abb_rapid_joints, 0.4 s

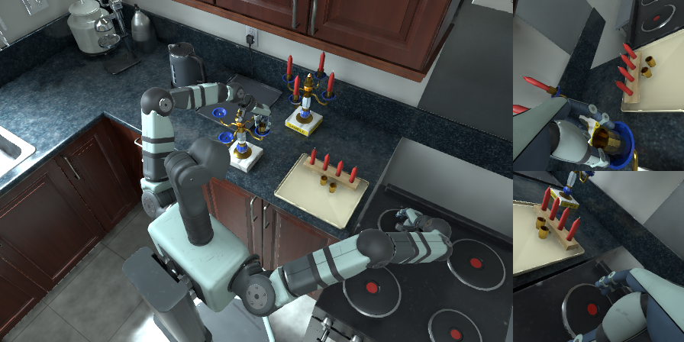R joints 130 29 -21 65 -51 -38 -16, 580 -365 150, -11 23 -97, 90 44 0, 74, tips 12 -4 104, 20 83 105, 5 83 105, -8 34 55. L joints 157 22 5 97 -1 -31 -40, 554 230 244, 0 0 -100, -86 51 1, 7, tips -3 -24 105, 27 -51 106, 5 -37 58, -8 -35 53. Torso joints 768. Base. Camera -175 -429 1212, 45 43 -78, 68 -74 -1
T_ROB_R: MoveAbsJ [129.8,28.8,-21.0,65.1,-50.9,-37.6,-16.2], vmax, fine, tool0;
T_ROB_R: g_MoveTo 74.2;
T_ROB_R: Set_thumb [12.5,-3.9,104.4];
T_ROB_R: Set_index [20.1,83.0,105.3];
T_ROB_R: Set_middle [5.2,82.8,105.4];
T_ROB_R: Set_ring [-8.2,33.9,55.3];
T_ROB_L: MoveAbsJ [157.5,21.8,5.2,97.5,-0.8,-30.5,-39.6], vmax, fine, tool0;
T_ROB_L: g_MoveTo 7.4;
T_ROB_L: Set_thumb [-3.0,-24.3,104.9];
T_ROB_L: Set_index [27.4,-51.1,106.1];
T_ROB_L: Set_middle [5.5,-37.3,58.5];
T_ROB_L: Set_ring [-8.3,-34.9,52.6];
Set_torso [767.8];
Set_base [0.0,0.0,0.0];

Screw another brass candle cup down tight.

T_ROB_R: MoveAbsJ [129.9,28.8,-21.1,65.2,-50.9,-37.6,-16.3], vmax, fine, tool0;
T_ROB_R: g_MoveTo 74.4;
T_ROB_R: Set_thumb [12.4,-4.6,104.6];
T_ROB_R: Set_index [20.1,82.4,105.3];
T_ROB_R: Set_middle [5.2,83.0,105.4];
T_ROB_R: Set_ring [-8.2,34.0,54.9];
T_ROB_L: g_MoveTo 20.3;
T_ROB_L: Set_thumb [10.8,-15.8,104.4];
T_ROB_L: Set_index [14.1,-60.8,105.3];
T_ROB_L: Set_middle [5.4,-37.4,57.8];
T_ROB_L: Set_ring [-8.3,-34.9,52.7];
Set_base [0.0,0.1,0.0];
